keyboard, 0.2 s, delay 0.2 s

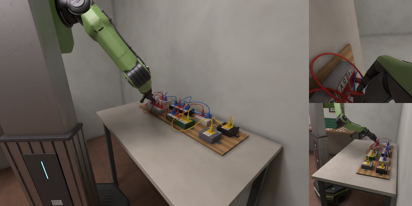R -15 372 1031, 61 67 43, -59 3 81, 1, tips 15 36 123, 16 59 125, 7 45 63, -10 39 58. Base. Camera 1258, -1 36 93, 100 2 0

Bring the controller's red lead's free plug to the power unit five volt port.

> d2 w4 e1 x1
